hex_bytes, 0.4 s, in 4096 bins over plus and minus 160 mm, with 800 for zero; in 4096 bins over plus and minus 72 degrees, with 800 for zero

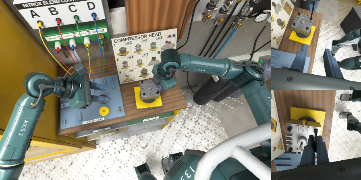R 116 607 299, -1 100 0, 46 0 -89, 5. L -108 479 208, 69 71 17, 24 1 -97, 34. Base. Camera 807, 0 91 42, 100 0 0

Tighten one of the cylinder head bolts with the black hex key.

7FF8027AC7FB7FF6B9FFF800800800800800800B17800800800
